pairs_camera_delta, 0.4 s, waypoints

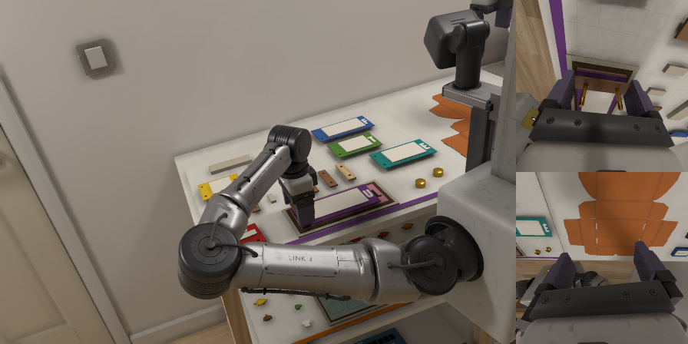R 604 -377 1179, 16 83 53, 86 -38 33, 94. L 95 83 1046, 16 83 53, -29 -47 83, 79. Base. Camera 684, -16 -83 -53

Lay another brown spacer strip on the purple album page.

L: position x=+2 y=+10 z=+6 grip=+15 | base forward=+0 left=+0 turn_left=+0.0
